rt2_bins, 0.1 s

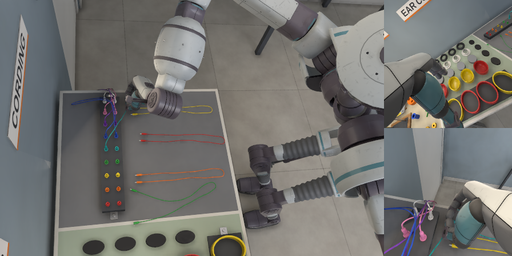R 764 -202 9, 42 -4 -91, -9 -100 0, 0, tips 24 46 132, 29 63 135, 9 54 84. L 435 518 252, 0 0 -100, -100 0 0, 119, tips 21 14 152, 30 -130 154, 6 -130 154. Base. Camera 805 437 1068, -22 -44 -87, -98 11 19

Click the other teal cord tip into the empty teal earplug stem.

0 127 128 131 128 128 128 255 128 128 128 128 128 128 128 128 128 128 128 128 128 128 128 0 128 128 128 128 128 128 128 128 128 128 128 128
